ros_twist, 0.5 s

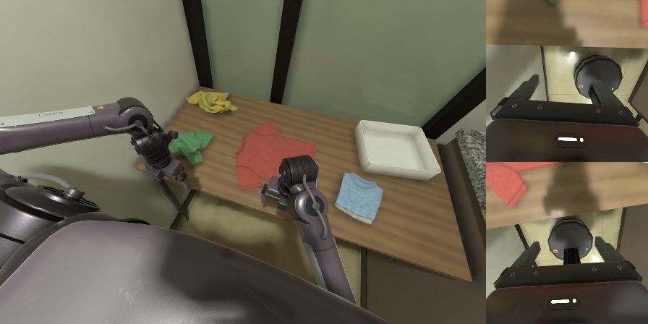R 375 10 157, 0 0 -100, 0 -100 0, 110. L 324 385 140, 0 0 -100, 0 -100 0, 110. Base. Head 23 55. Camera 118 32 735, 52 22 -83, 40 -92 0

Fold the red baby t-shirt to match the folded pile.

right_twist: {linear: {x: 0.000, y: -0.001, z: 0.000}, angular: {x: 0.00, y: 0.00, z: 0.00}}
right_gripper: {position: 0.110}
left_twist: {linear: {x: 0.001, y: 0.000, z: 0.000}, angular: {x: 0.00, y: 0.00, z: 0.00}}
left_gripper: {position: 0.110}
cmd_vel: {linear: {x: 0.235, y: 0.022}, angular: {z: 0.000}}
head: {pan: 0.00, tilt: 0.00}
